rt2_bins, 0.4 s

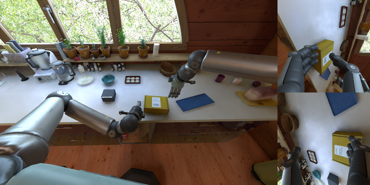R 679 -146 214, 51 4 -86, -85 -6 -51, 126, tips 0 -76 145, 23 74 146, 0 74 147, -23 74 146. L 509 70 132, 79 -5 -61, 61 -5 79, 29, tips 0 24 145, 23 -23 147, 0 -23 147, -23 -23 147. Base. Head 9 45. Camera 136 13 666, 70 11 -71, 16 -99 0

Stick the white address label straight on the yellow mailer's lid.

1 128 128 128 128 128 128 0 128 128 128 128 128 128 128 128 128 128 128 128 128 128 128 128 128 128 195 128 128 128 128 128 128 128 128 128 128 128 128 128 128 128 128 128
